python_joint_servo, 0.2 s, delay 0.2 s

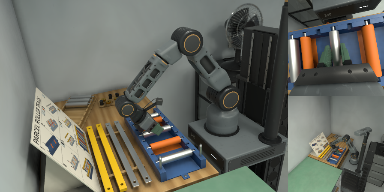R joints 3 27 108 -2 87 -2, 371 -19 50, -67 0 -74, 0 100 0, 27. Torso joints 398. Base. Camera 691 813 616, -28 -86 -42, -94 34 -8
arm.servo_j([0.044, 0.479, 1.885, -0.029, 1.514, -0.034])
arm.gripper.move(0.027)
torso.move(0.398)
base.move(0.000, 0.000, 0.000)

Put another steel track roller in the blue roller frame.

arm.servo_j([0.043, 0.494, 1.882, -0.031, 1.507, -0.029])
arm.gripper.move(0.042)
